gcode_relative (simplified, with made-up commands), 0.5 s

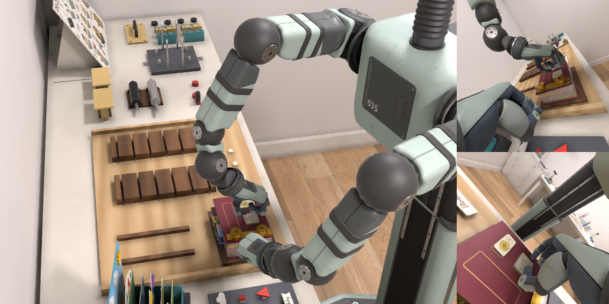R 364 -128 82, 0 0 -100, -97 26 0, 7, tips 14 24 90, 15 51 91, 5 37 62, -8 34 55. L 427 15 100, -21 -32 -92, -30 92 -25, 0, tips 18 -37 68, 14 -40 105, 5 -36 63, -8 -34 56. Base. Camera 905 812 1087, -36 -71 -60, -89 45 1

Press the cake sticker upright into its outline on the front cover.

T1 G91 G1 X0.0 Y0.0 Z0.0 A0.0 B0.0 C0.0 S0.0
T1 M100 (thumb) 0.7 7.3 -1.2
T1 M100 (index) 1.1 -5.3 -2.1
T1 M100 (middle) 0.0 -0.1 -1.4
T1 M100 (ring) 0.0 0.6 -1.1
